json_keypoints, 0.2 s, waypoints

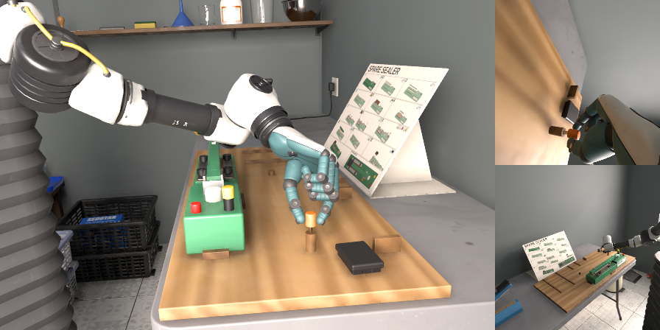R 270 -707 75, -54 -31 -78, 49 -87 0, 6, tips 15 31 124, 15 61 126, 6 43 74, -10 40 66, -22 39 60. Base. Camera -216 -1007 315, 73 63 -27, 65 -76 -5
{"arm": {"points": [335.4, -669.7, 168.6, 264.1, -695.6, 74.6, 276.8, -717.9, 74.6], "thumb": [14.9, 31.3, 124.3], "index": [15.4, 60.6, 125.9], "middle": [6.2, 43.4, 74.2], "ring": [-10.1, 40.2, 66.1], "little": [-21.6, 39.1, 59.5]}, "base": [0.0, 0.0, 0.000]}

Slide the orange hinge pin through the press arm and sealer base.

{"arm": {"points": [335.3, -669.7, 168.7, 265.4, -697.9, 74.7, 275.3, -715.3, 74.7], "thumb": [15.4, 35.8, 123.8], "index": [16.5, 54.5, 124.9], "middle": [6.2, 43.4, 73.7], "ring": [-10.1, 40.5, 65.8], "little": [-21.4, 39.1, 59.5]}}
